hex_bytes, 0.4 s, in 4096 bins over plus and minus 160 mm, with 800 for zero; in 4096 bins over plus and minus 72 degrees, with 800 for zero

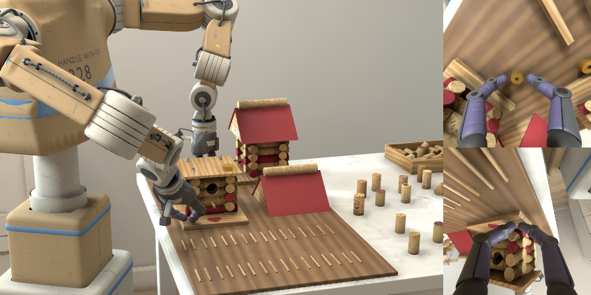R -84 622 1533, 20 76 62, -95 1 30, 3, tips 0 -11 146, 0 9 146. L -47 631 1755, 0 100 0, 45 0 89, 33, tips 0 25 146, 0 -24 146. Base. Camera 658, 0 29 96, 100 1 0

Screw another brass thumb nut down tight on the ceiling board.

800800800800800800F338008008008008008008057FB80E800800800BD6800800800800800800800800800
